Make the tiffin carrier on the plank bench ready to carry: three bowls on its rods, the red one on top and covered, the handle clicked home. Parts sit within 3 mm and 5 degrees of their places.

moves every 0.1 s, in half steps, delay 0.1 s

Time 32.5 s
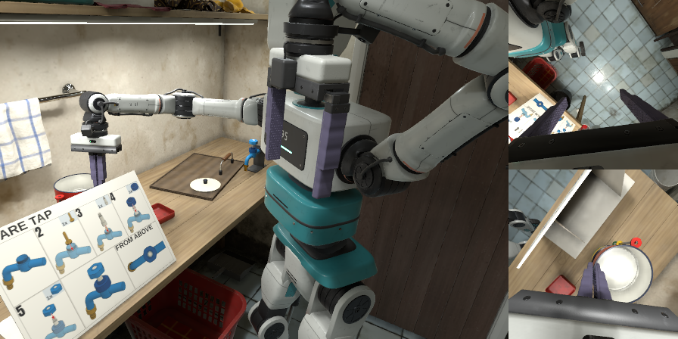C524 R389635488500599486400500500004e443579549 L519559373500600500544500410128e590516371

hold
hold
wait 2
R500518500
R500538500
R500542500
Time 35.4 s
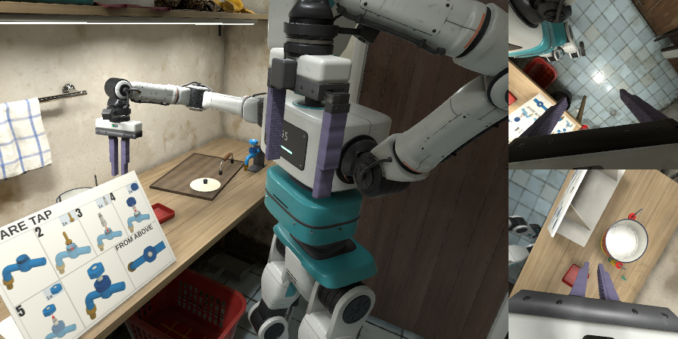C524 R403629509496599486403499522031e458577576 L519559373500600500544500410128e590516371

R566528601500532497500
R564528602500532497500
R564528602501530499500
R564528602501530499500
R566526601499530499500
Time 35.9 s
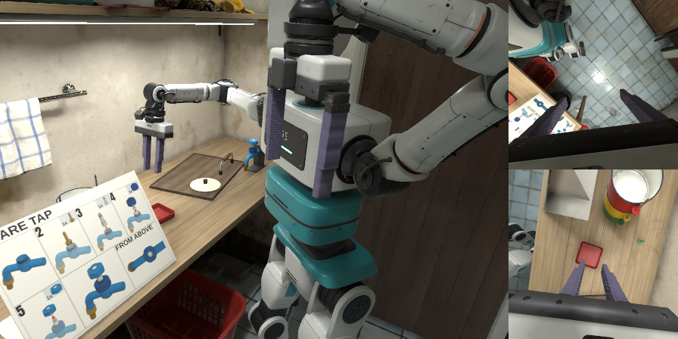C524 R420636537492599488413499550040e485574596 L519559373500600500544500410128e590516371

R564526600499530499500
R563526601501530499500e612478527
R563528601501530499500e610484518
R563528601500532500500e608484508
R564526602500532500500e600482498
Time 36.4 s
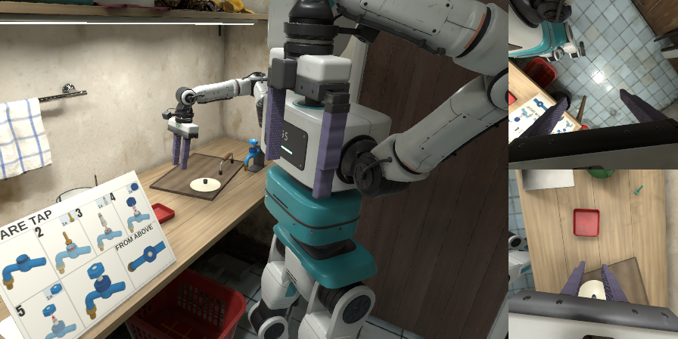C524 R438644565489599490432499573040e516567603 L519559373500600500544500410128e590516371

R563526601501528499500e589488493
R560532596501526499500e576492490
R547546577500520500500e553498491
R533558553500516500500e524502494
R516556527501510499500e500506500
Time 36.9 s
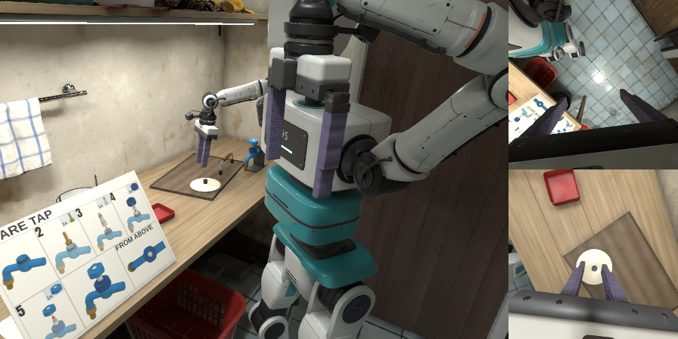C524 R453654590487599493451500587040e534566601 L519559373500600500544500410128e590516371

R506544511501506499500e495508503
R501524501
hold
R500500500
hold
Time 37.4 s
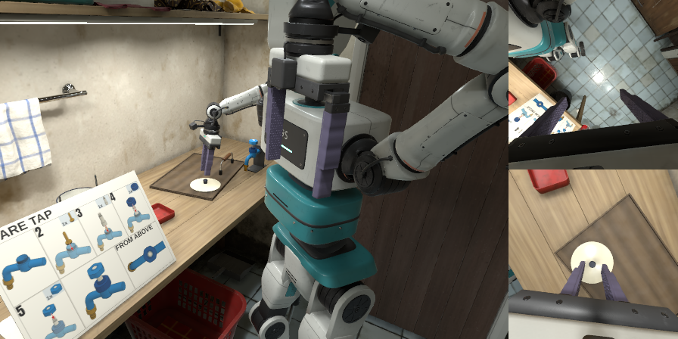C524 R455662592487599494455500589040e533567601 L519559373500600500544500410128e590516371

hold
R501516499
R501532499
R500538500
R500536500
R501532499
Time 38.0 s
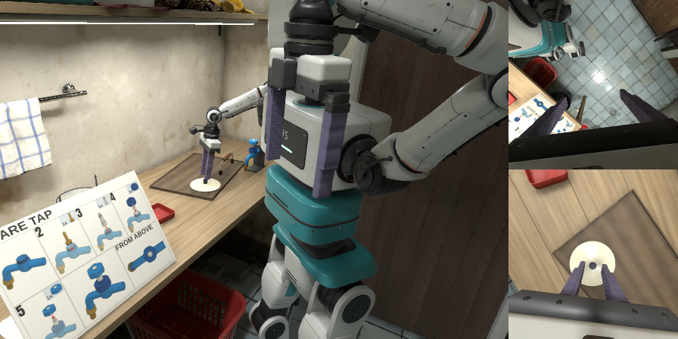C524 R455669592488599494455500589040e530568602 L519559373500600500544500410128e590516371

R501526499
R500514500
Re503508500
hold
R500498500500500500460
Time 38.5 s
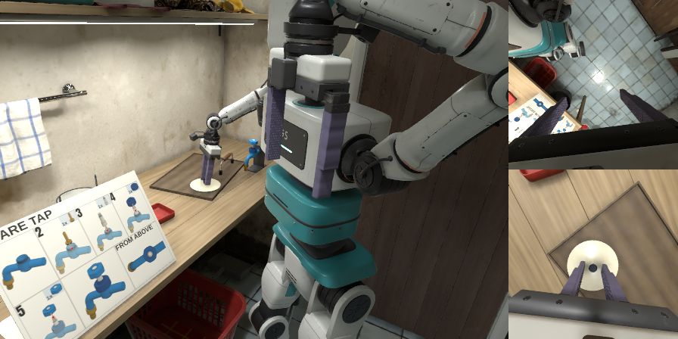C524 R455673592487599494455500589040e529570602 L519559373500600500544500410128e590516371

hold
hold
hold
hold
hold
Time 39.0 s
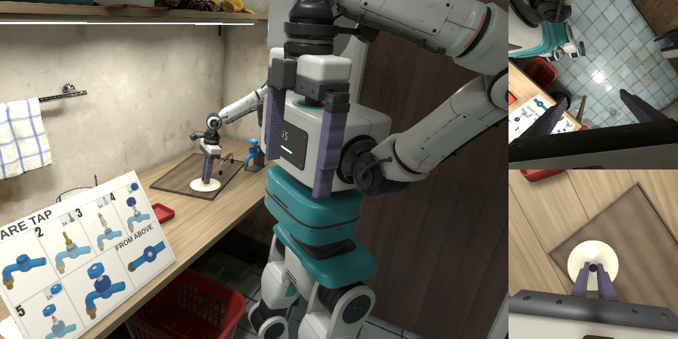C524 R455673592487599494455500589018e529570602 L519559373500600500544500410128e590516371

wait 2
R500476500
R500448500
R500422500
R499404499e531484492
R492398488e519486493
